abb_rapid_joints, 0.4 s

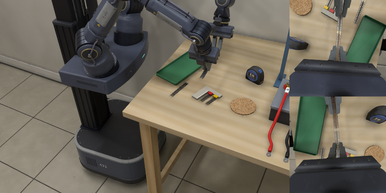R joints -29 44 -35 81 29 62 81, 546 -94 879, 2 37 -93, 100 -6 0, 10. L joints -20 46 -10 74 11 61 95, 553 22 877, -3 -38 -93, -100 5 1, 10. Torso joints 418. Camera 850 -1216 1714, -36 67 -65, 91 41 -8
T_ROB_R: MoveAbsJ [-29.1,43.8,-35.0,81.3,28.9,62.0,81.4], vmax, fine, tool0;
T_ROB_R: g_MoveTo 9.6;
T_ROB_L: MoveAbsJ [-20.3,46.4,-9.7,74.4,10.9,61.0,95.4], vmax, fine, tool0;
T_ROB_L: g_MoveTo 9.6;
Set_torso [417.9];

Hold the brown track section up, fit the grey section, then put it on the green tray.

T_ROB_R: MoveAbsJ [-29.2,44.1,-34.9,81.3,29.0,61.8,81.6], vmax, fine, tool0;
T_ROB_R: g_MoveTo 0.0;
T_ROB_L: g_MoveTo 0.2;
